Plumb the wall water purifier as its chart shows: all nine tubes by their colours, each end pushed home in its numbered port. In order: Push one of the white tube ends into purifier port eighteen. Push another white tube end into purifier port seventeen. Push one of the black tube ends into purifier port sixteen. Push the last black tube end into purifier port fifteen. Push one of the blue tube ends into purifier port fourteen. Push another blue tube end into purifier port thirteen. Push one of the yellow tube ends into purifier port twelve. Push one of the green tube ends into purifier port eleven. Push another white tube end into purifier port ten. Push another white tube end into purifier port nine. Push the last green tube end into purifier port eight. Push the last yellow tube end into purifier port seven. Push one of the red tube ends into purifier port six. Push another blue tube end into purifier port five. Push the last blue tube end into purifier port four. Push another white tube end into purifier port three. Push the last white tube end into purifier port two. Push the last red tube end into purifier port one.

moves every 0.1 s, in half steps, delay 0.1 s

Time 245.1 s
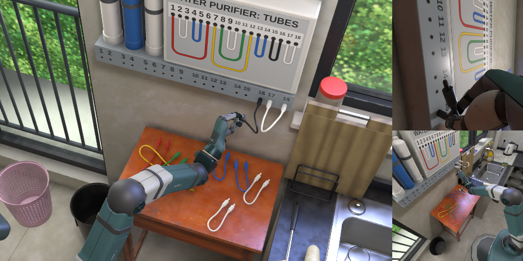C552 R552815512585505553484408536000t515540624i516555625m506543573e466786418

R499500494t500492500i499507500
R499500494t500493500i499506500
R498500493t500494500i500506500
R496500495i500505500
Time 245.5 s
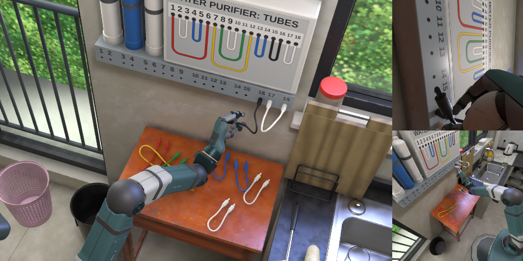C552 R552815511585505553484408536010t515529624i515564625m506544574e466785418

R496500495t500495500i500506500
R496500492t500496500
R493498490t500495500i500505500
R490498487
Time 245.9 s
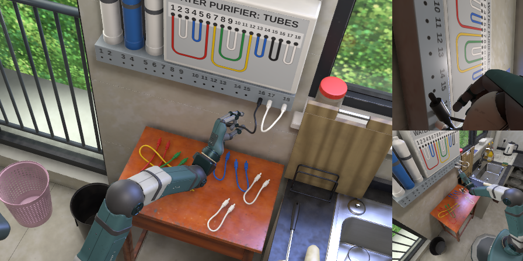C552 R551816510585506553484408536019t515523624i515571625m506544574e465784417

R482498484t500495500i500505500
R475498476
R467498470499498502500t500495500i500505500
R464498468498498503500
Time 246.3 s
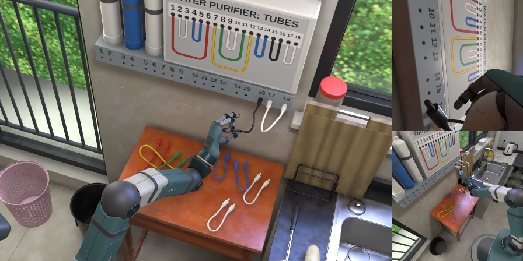C552 R547815506585505553484408536027t515518624i515576625m506544574e463782414

R469500469492500507500t500497500i500503500
R483506477485500514500
R500514487475502523500t500501500i500499500
R520520500464502531500t500502500i500498500
